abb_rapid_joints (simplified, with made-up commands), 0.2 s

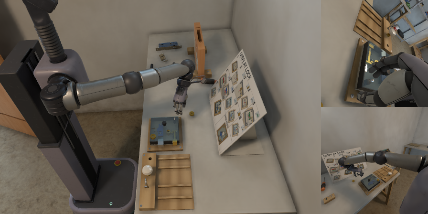R joints 90 -14 60 32 103 109 -22, 530 15 892, -1 1 -100, -44 -90 0, 38, tips 12 14 105, 20 65 105, 5 65 106, -8 34 55. Torso joints 780. Base. Camera 525 -853 1778, -8 71 -70, 100 2 -9
MoveAbsJ [89.7,-14.0,59.7,32.1,103.3,108.9,-22.0], v10, fine, tool0;
g_MoveTo 37.8;
Set_thumb [12.4,14.2,104.8];
Set_index [19.8,64.5,105.4];
Set_middle [5.3,64.6,105.6];
Set_ring [-8.2,33.6,55.2];
Set_torso [779.9];
Set_base [0.0,0.0,0.0];

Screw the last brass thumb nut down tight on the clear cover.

MoveAbsJ [93.1,-15.1,56.3,39.8,94.0,97.9,-43.7], v200, fine, tool0;
Set_thumb [12.2,14.0,104.8];
Set_index [19.8,65.0,105.3];
Set_middle [5.6,64.5,105.8];
Set_ring [-8.2,33.6,55.3];
